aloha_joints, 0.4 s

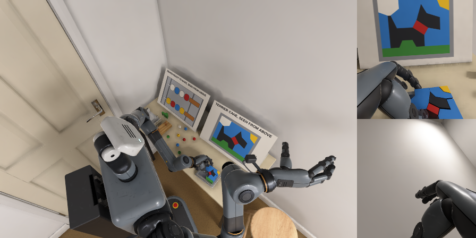R joints 33 24 -10 137 -14 -83 105, 559 -206 674, 89 44 -13, 46 -86 23, 96, tips 17 -13 122, 29 106 123, 6 107 125, -18 107 121. L joints 17 50 -82 109 -27 -62 152, 419 93 46, 29 -46 -84, -80 -60 5, 23, tips 17 -20 123, 26 -73 125, 6 -46 63, -14 -43 56. Torso joints 759. Base. Camera 157 -317 1249, 17 56 -81, 91 -40 -9
[0.295, 0.879, -1.439, 1.898, -0.471, -1.076, 2.661, 0.24, 0.017, -0.020, 0.123, 0.026, -0.073, 0.125, 0.006, -0.046, 0.063, -0.014, -0.043, 0.056, 0.578, 0.422, -0.173, 2.397, -0.245, -1.452, 1.835, 1.00, 0.017, -0.013, 0.122, 0.029, 0.106, 0.123, 0.006, 0.107, 0.125, -0.018, 0.107, 0.121, 0.759, 0.000, 0.000, 0.000]

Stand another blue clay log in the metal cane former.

[0.294, 0.879, -1.439, 1.898, -0.473, -1.076, 2.661, 0.29, 0.017, -0.016, 0.123, 0.026, -0.076, 0.125, 0.006, -0.045, 0.064, -0.013, -0.043, 0.056, 0.579, 0.422, -0.172, 2.397, -0.245, -1.452, 1.835, 1.00, 0.017, -0.013, 0.122, 0.029, 0.106, 0.124, 0.006, 0.107, 0.125, -0.018, 0.107, 0.121, 0.759, 0.000, 0.000, 0.000]
